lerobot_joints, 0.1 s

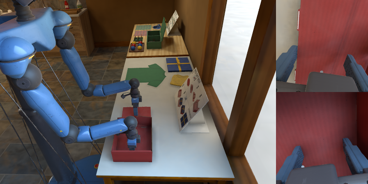R joints -16 7 88 0 -95 16, 464 -102 15, 0 0 -100, 0 -100 0, 80. L joints 6 5 96 3 -101 -5, 461 246 42, 0 -5 -100, 1 -100 5, 94. Torso joints 718. Base. Camera 593 -882 974, -8 82 -56, 100 5 -6
{"right_j1.pos": -16.2, "right_j2.pos": 7.2, "right_j3.pos": 87.7, "right_j4.pos": 0.1, "right_j5.pos": -94.9, "right_j6.pos": 16.0, "right_grip.pos": 85, "left_j1.pos": 5.8, "left_j2.pos": 4.5, "left_j3.pos": 95.9, "left_j4.pos": 2.6, "left_j5.pos": -100.8, "left_j6.pos": -4.8, "left_grip.pos": 100, "t1.pos": 718.4, "forward.pos": 0.0, "left.pos": 0.0, "turn_left.pos": 0.0}

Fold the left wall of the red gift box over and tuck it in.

{"right_j1.pos": -15.9, "right_j2.pos": 7.1, "right_j3.pos": 86.1, "right_j4.pos": 0.3, "right_j5.pos": -93.5, "right_j6.pos": 15.8, "right_grip.pos": 85, "left_j1.pos": 5.6, "left_j2.pos": 5.0, "left_j3.pos": 97.9, "left_j4.pos": 4.8, "left_j5.pos": -103.4, "left_j6.pos": -4.5, "left_grip.pos": 100, "t1.pos": 717.5, "forward.pos": 0.0, "left.pos": 0.1, "turn_left.pos": 0.0}
